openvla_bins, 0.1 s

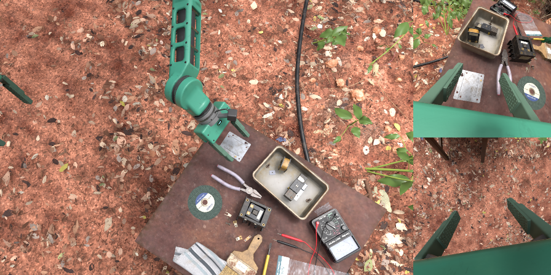R -446 -41 700, 21 48 85, -29 86 -42, 104. L 92 26 905, 62 61 50, -55 79 -27, 79. Base. Camera 943, 0 -32 -95

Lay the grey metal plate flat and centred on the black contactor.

128 128 128 128 128 128 255 127 125 135 128 128 128 194 128 128 128
